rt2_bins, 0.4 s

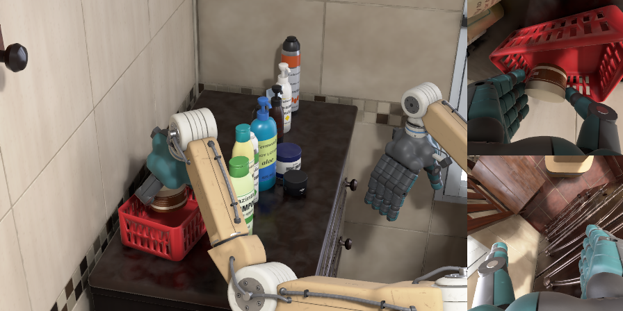R 662 -241 1108, 0 0 -100, 0 100 0, 156, tips 0 -96 181, 43 93 184, 14 93 184, -14 93 184, -43 93 184. L 767 388 1302, 60 -4 -80, -26 93 -25, 77, tips 0 53 180, 43 -50 183, 14 -50 183, -14 -50 183, -43 -50 183. Camera -508 980 2237, 73 -44 -53, -52 -86 -1

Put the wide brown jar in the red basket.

0 128 128 128 128 128 128 0 128 128 128 128 128 128 128 128 128 128 128 128 128 128 128 132 127 121 128 128 128 154 128 128 128 128 128 128 128 128 128 128 128 128 128 128 128
